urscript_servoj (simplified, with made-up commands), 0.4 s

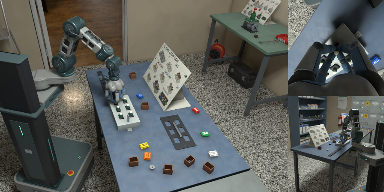R joints 68 32 18 115 0 47 -42, 62 -496 66, 0 0 -100, 53 -85 0, 10, tips 0 -13 156, 15 0 156, 0 15 157, -14 0 156. Torso joints 594. Base. Camera -1127 -929 1045, 78 17 -60, 23 -97 3
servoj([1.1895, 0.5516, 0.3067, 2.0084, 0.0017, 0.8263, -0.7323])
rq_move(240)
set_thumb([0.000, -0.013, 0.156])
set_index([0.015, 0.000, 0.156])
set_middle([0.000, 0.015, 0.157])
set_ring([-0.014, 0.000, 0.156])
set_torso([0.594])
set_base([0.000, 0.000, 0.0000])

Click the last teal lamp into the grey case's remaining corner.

servoj([1.1906, 0.5528, 0.2907, 2.0063, 0.0030, 0.8477, -0.7344])
rq_move(255)
set_thumb([0.000, -0.001, 0.150])
set_index([-0.004, 0.000, 0.146])
set_middle([0.000, -0.006, 0.145])
set_ring([0.004, 0.000, 0.145])
set_base([0.000, 0.000, 0.0002])
